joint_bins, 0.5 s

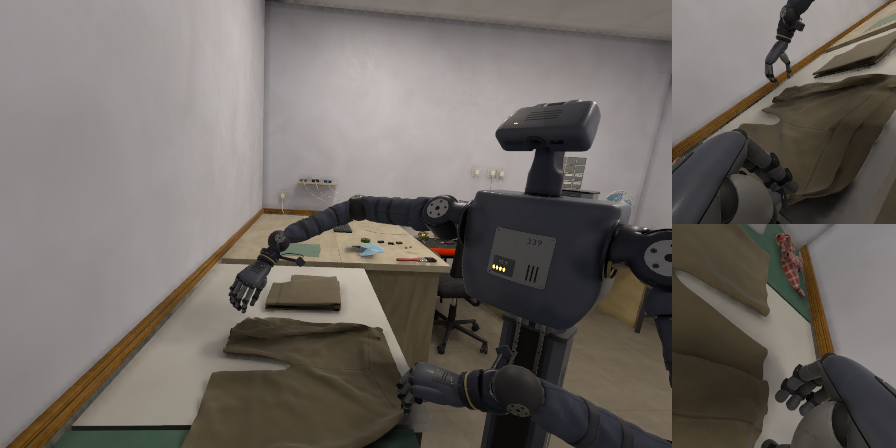R joints 35 87 -55 78 128 -32 -72, 503 -591 80, 22 -17 -96, 84 54 10, 38, tips 15 20 124, 21 73 126, 4 73 126, -13 74 122, -27 76 109. L joints 18 26 -47 118 56 -53 -13, 367 -63 54, -5 -42 -91, -36 85 -38, 0, tips 10 -51 120, 21 -56 126, 4 -59 128, -13 -47 122, -28 -49 109. Torso joints 691. Base. Camera 871 258 532, -62 -76 -20, -78 63 6

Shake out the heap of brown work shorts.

131 110 134 103 126 92 76 97 128 129 128 128 128 128 128 128 128 128 128 128 128 128 128 128 128 128 128 128 128 128 0 128 128 128 128 128 128 128 128 128 128 128 128 128 128 128 128 128 128 128
